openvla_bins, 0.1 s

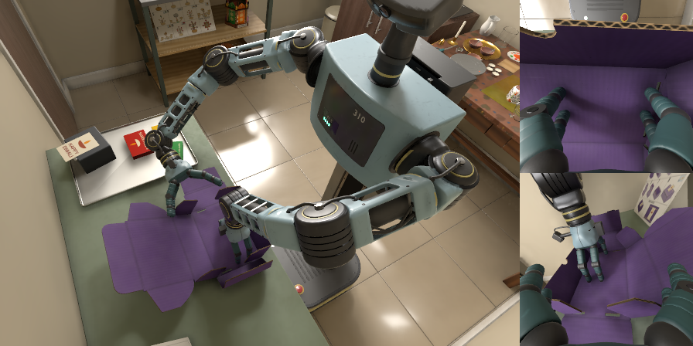R -190 80 948, 57 80 -17, -82 55 -16, 112, tips 19 -85 120, 19 84 120, -19 85 120, -19 -84 120. L -75 209 967, -7 60 80, 46 73 -50, 105, tips 19 60 131, 19 -62 130, -19 -62 131, -19 59 131. Base. Camera 1723, 7 -59 -81

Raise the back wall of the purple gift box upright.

130 128 129 127 129 128 255 128 128 128 128 128 129 128 128 128 128 128 128 128 128 128 128 128 128 232 128 128 128 128 128 128 128 128 128 128 128 128 128 128 128
